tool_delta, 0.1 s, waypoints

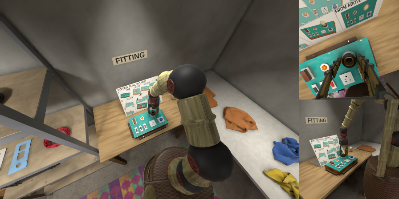R 32 820 463, 0 100 0, 100 0 9, 58. Base. Camera 914, 0 80 60, 100 0 0

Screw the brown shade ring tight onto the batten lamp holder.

R500500500500500500486 B500501500
